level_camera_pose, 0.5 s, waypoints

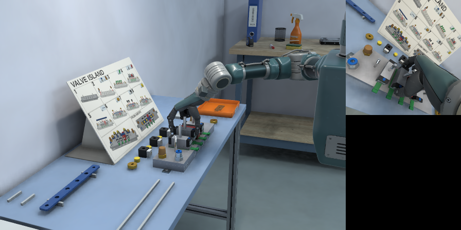R 35 481 1176, -1 100 0, -93 -1 36, 69, tips 15 5 124, 24 89 125, 6 89 125, -10 43 56, -22 42 51. Base. Camera 556, 0 34 94, 100 1 0
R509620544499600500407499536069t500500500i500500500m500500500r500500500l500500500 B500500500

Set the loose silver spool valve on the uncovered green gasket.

R509624544498600500407498536055t501513500i500493500m500495499l501499501
